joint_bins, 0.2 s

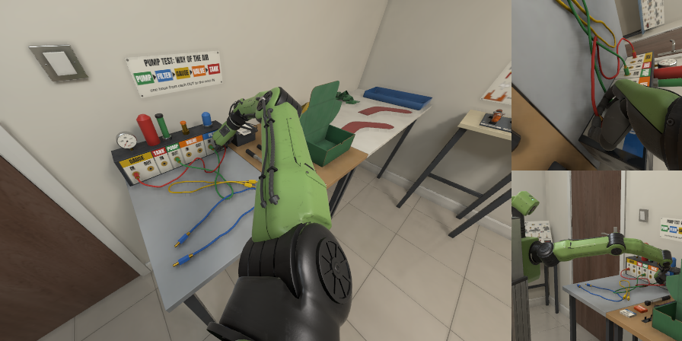R joints -48 111 48 53 40, 479 -670 35, 41 -42 -81, 48 85 -20, 0, tips 20 37 104, 20 53 106, 7 45 63, -10 43 56. Torso joints 505. Base. Head -69 40. Camera 76 -77 471, 28 -71 -64, -93 -36 0

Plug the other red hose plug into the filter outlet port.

133 124 129 132 129 0 128 128 128 128 128 128 128 128 128 128 128 128 128 128 128 128 128 128
